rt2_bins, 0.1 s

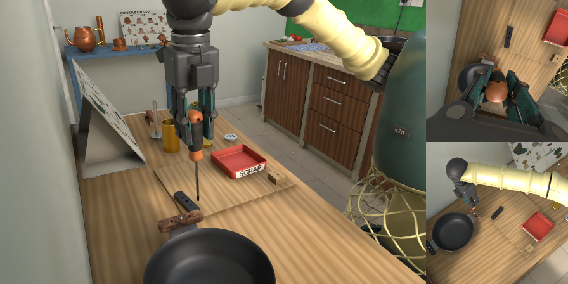R 908 78 282, -2 -1 -100, -100 -9 2, 31. Base. Camera 1088 576 531, -36 -81 -46, -92 40 0

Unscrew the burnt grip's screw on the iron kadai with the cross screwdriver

0 133 131 127 128 128 116 255 128 128 128
